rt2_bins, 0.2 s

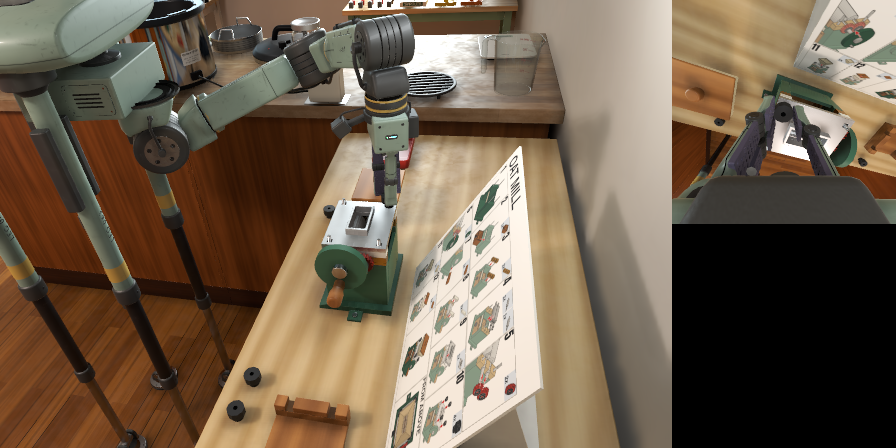R 711 -188 170, 0 0 -100, 21 -98 0, 23. Base. Camera 751 -908 645, -15 79 -60, 99 12 -9

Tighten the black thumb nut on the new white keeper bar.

0 128 128 128 128 128 39 225 128 128 128
